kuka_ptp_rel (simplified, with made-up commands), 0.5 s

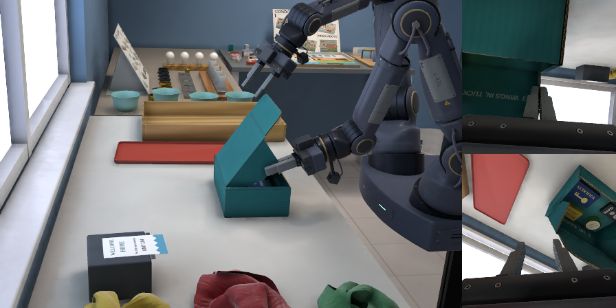R joints -48 11 -25 104 -35 44 3, 498 -128 253, 56 1 -83, -49 81 -32, 44. L joints -29 35 -8 136 -149 61 160, 494 111 117, 94 2 -35, -3 100 -3, 2. Torso joints 424. Base. Camera 791 1366 596, -15 -93 -33, -99 15 4

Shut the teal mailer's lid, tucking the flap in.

R: PTP_REL {A1 4.89, A2 11.84, A3 6.94, A4 -19.01, A5 11.87, A6 16.66, A7 -23.79}
R: GRIP(56.2)
L: GRIP(1.0)
